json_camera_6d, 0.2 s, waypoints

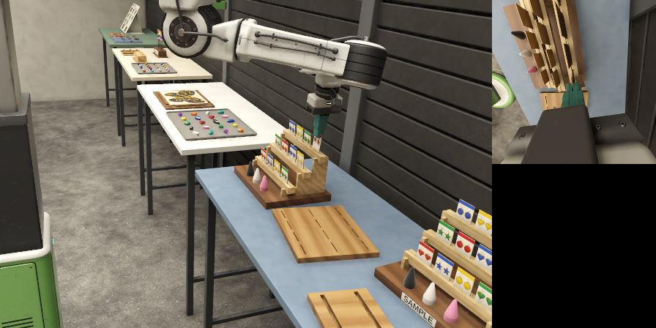R 224 -97 1457, -9 87 49, 93 -9 34, 1. Base. Camera 671, 5 -92 -38
{"arm": {"position": [0.224, -0.097, 1.457], "rotation": [-0.344, -0.486, 0.803, 0.934, -0.092, 0.345], "gripper": 0.001}, "base": [0.000, 0.000, 0.000]}

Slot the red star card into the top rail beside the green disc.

{"arm": {"position": [0.224, -0.091, 1.459], "rotation": [-0.332, -0.484, 0.809, 0.938, -0.082, 0.336], "gripper": 0.000}, "base": [0.000, 0.000, 0.000]}
